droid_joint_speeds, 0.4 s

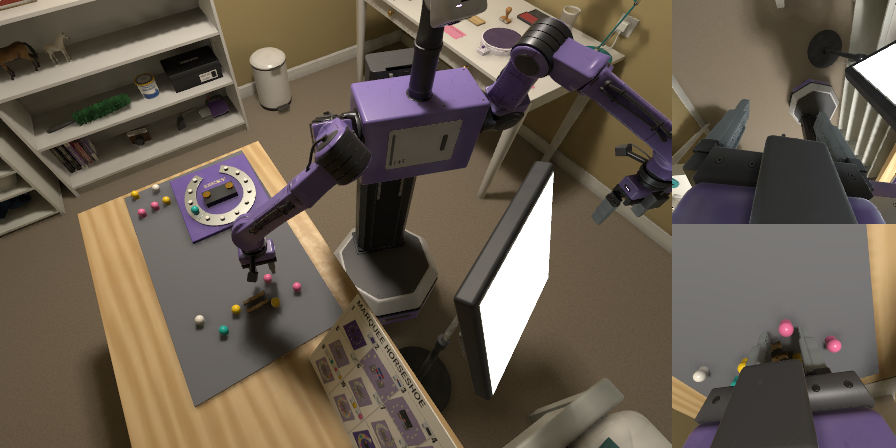R joints 128 -3 -53 127 85 -51 87, 285 -495 72, 0 0 -100, -5 100 0, 41. L joints 160 -16 -37 105 50 -82 -19, 439 391 306, 0 0 -100, 0 -100 0, 94. Torso joints 738. Base. Camera 834 -356 1060, -56 8 -83, 19 98 -3

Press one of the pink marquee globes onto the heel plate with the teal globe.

[-0.02, 0.01, 0.03, -0.01, 0.02, 0.03, -0.01, 0.56, 0.00, 0.00, 0.00, 0.00, 0.00, 0.00, 0.00, 0.00, 0.000, 0.000, 0.000, 0.000]
